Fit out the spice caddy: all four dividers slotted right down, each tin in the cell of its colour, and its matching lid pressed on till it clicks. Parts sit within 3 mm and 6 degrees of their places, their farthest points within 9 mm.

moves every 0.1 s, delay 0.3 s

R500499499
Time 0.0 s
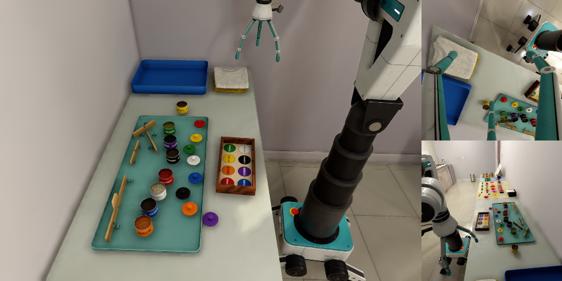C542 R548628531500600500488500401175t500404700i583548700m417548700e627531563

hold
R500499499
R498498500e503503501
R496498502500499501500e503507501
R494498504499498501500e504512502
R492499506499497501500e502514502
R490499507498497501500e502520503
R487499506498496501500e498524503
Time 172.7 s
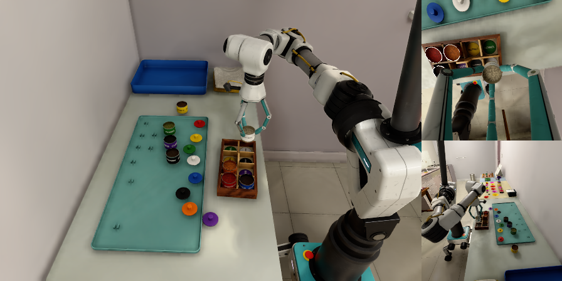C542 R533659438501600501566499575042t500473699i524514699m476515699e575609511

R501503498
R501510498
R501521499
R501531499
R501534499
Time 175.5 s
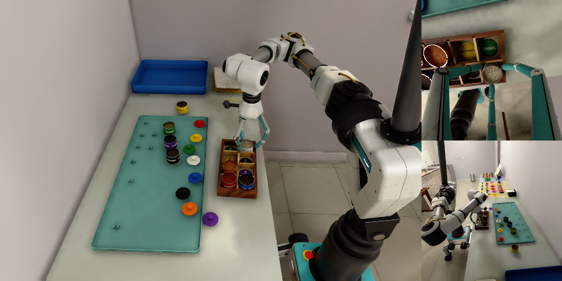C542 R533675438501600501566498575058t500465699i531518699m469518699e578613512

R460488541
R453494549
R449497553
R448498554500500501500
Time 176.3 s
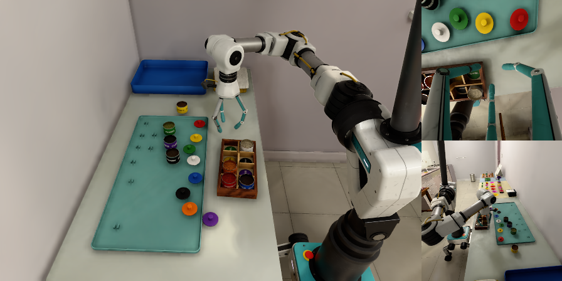C542 R512668459502600500566498575059t500464700i531518699m469518699e579612512

R448498554
R448498554
R448499554
R448500553
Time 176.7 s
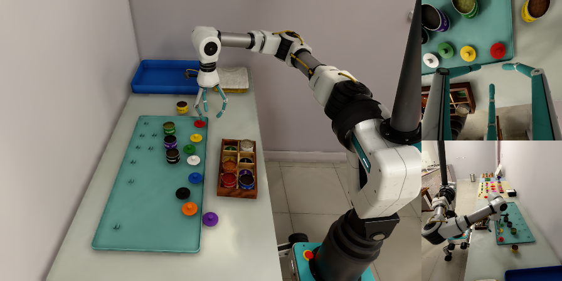C542 R495668476502600500566499575059t500464700i531518699m469518699e574612511

R450502551500500502500
R459505542
R470509532
R482509518
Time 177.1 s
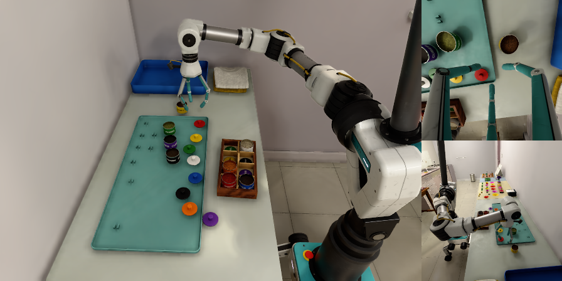C542 R478668494501600500566499575059t500464700i531518699m469518699e564610507

R491506508
R497503502
hold
R501499499
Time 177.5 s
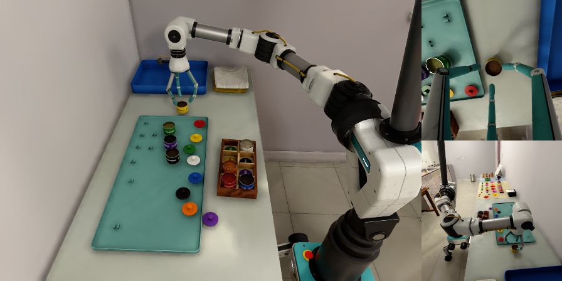C542 R466671506500600499566501575059t500464700i531518699m469518699e555610503

hold
hold
hold
hold
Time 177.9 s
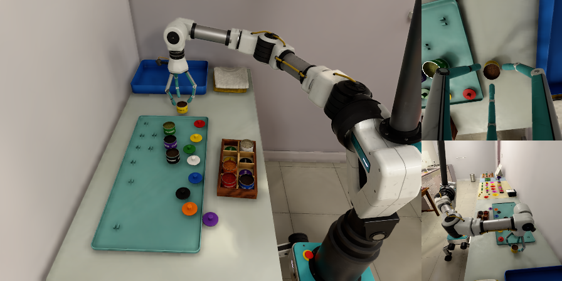C542 R465672507500600500566500575059t500464700i531518699m469518699e555611503

hold
R502497499
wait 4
R502502498i501501500m499500500
R503507498
R504512498
R504514498
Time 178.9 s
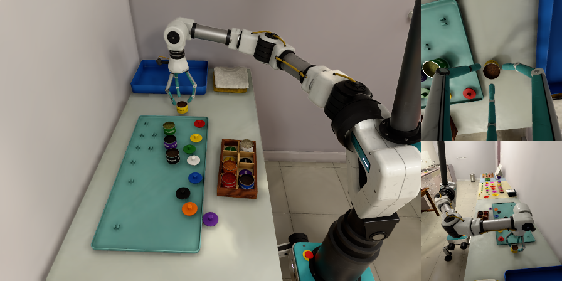C542 R465672507500600500566500575059t500464700i531518699m469518699e555610503

R504513498
R503511498
hold
hold
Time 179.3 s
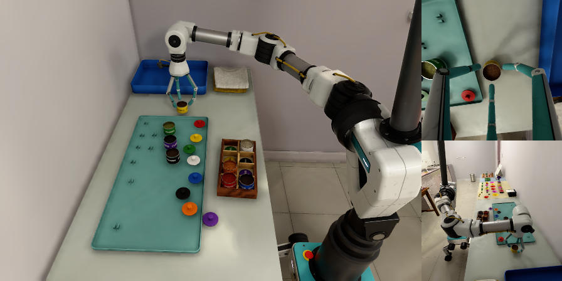C542 R466676506500600500566500575060t500464700i531518699m469518699e556612503

R501500499
hold
hold
hold
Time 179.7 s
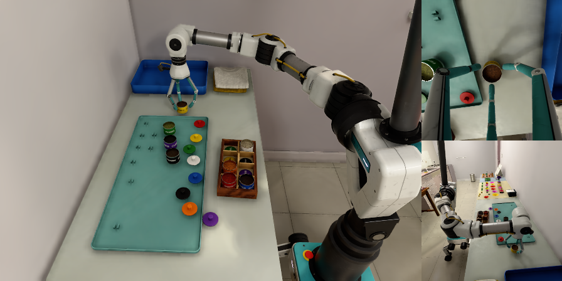C542 R466678506500600500566500575060t500464700i531519699m469518699e556613504

Rt500503500i498498500m502499500
Rt500505500i496497500m504498500
Rt500505500
Rt500505500i496498500m504498500
Rt500505500i496498500m503498500
Rt500505500i496498500m503498500
Rt500506500i496498500m503498500
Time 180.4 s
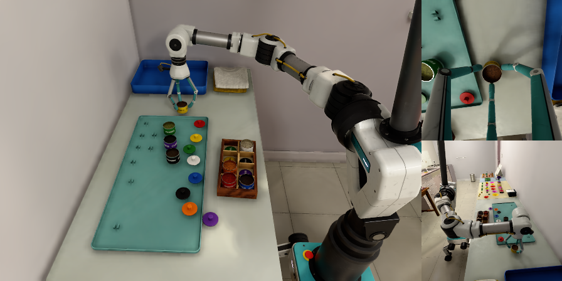C542 R466678506500600500566500575052t500468700i528516699m472517699e556613504

Rt500502499i499499499m501500500
Rt500508497i490494497m510494497
Rt500515495i481488494m519489494
R501497499t500520494i475485491m525485491
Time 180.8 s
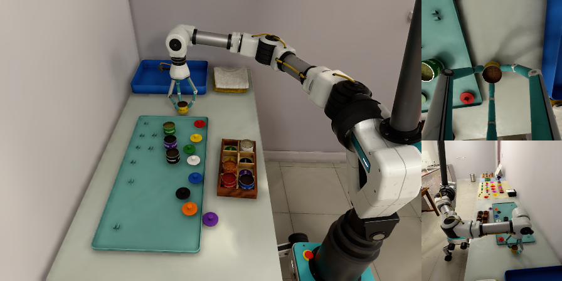C542 R466678506500600500566500575045t500473700i525515700m474515699e556613504

R502492499
R502484498t500518495m524486492
R504470494i476485492
R507457488501500500500
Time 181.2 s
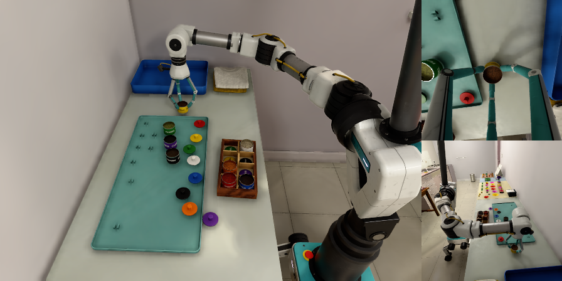C542 R466678506500600500566500575042t500475699i524515699m475515699e556613504

R514449477
R522449466501499499500
R529458454
R534469446500498499500e514492506
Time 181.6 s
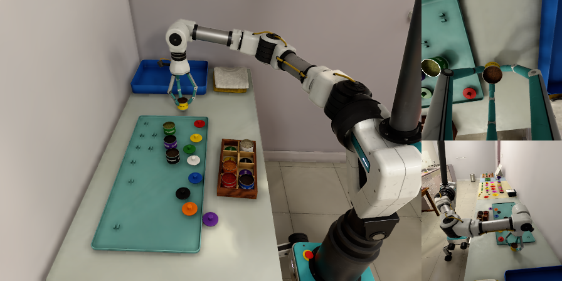C542 R467671505500600500566500575042t500475699i524515699m475515699e557611504

R537481440500498499500
R539489438500498499500
R540495437500498499500
R539498437500498499500
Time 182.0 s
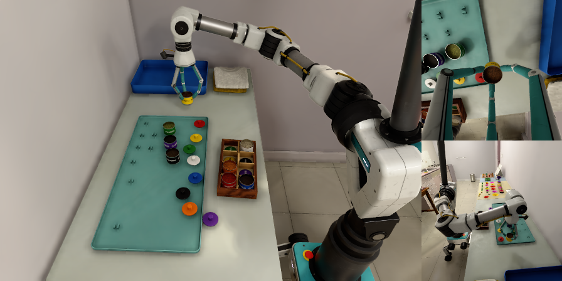C542 R475658493500600501565499576042t500475699i524515699m475515699e561607506

R539499436500498499500
R540499436499498499500
R540498436499498499500
R540498437499498499500e495497498
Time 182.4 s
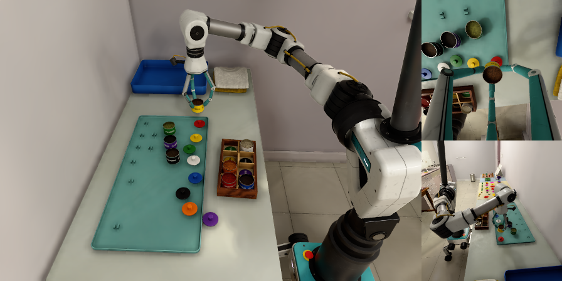C542 R487655474500600502563499577042t500475699i524515699m475515699e565607507

R540499437500498499500
R539499437500498499500
R539500438500498499500
R537502441
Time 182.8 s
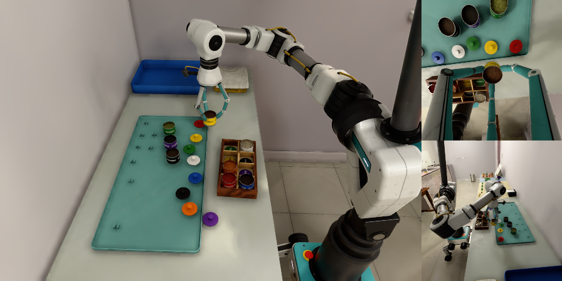C542 R499655453500600502562498579042t500475699i524515699m475515699e564607507

R531507452
R522510465
R513510480
R507507490m525487492
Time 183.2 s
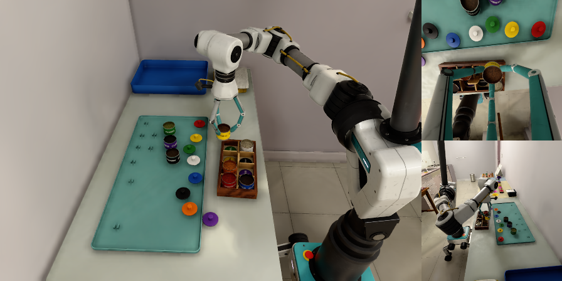C542 R512656434501600502560498580042t500475699i524515699m475515699e558605504

R503504496
hold
hold
hold
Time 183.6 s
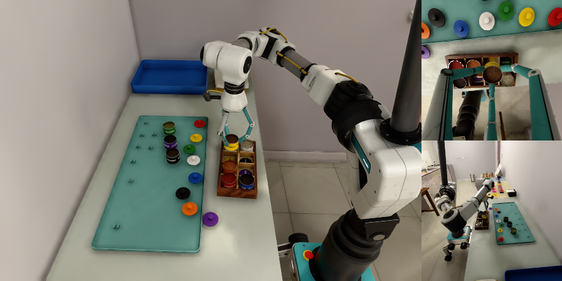C542 R517659425501600502560498580042t500475698i524515699m476515699e553606502

hold
Rt500517496i475486492
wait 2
R501499499
hold
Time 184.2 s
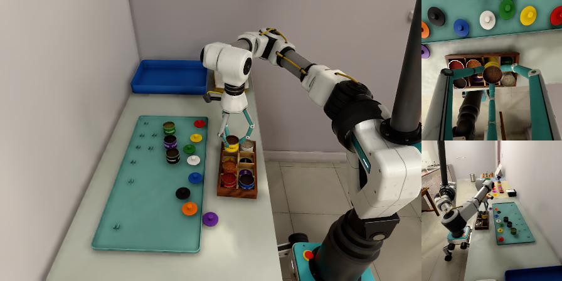C542 R517660425501600502560498580042t500475699i524515699m476515699e553606502

hold
R500504499
R500510498
R500522498e505507504
R500531499
R500534499
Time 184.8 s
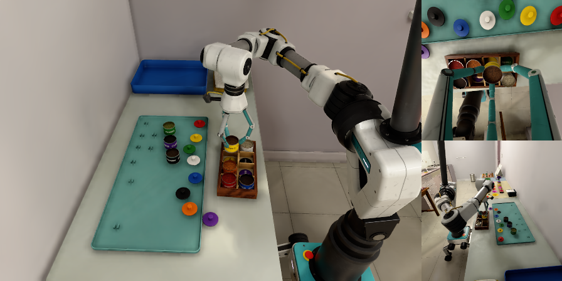C542 R517660425501600502560498580042t500475699i524515699m476515699e553606502

R501532499
R501524499
R501517499
R501509499
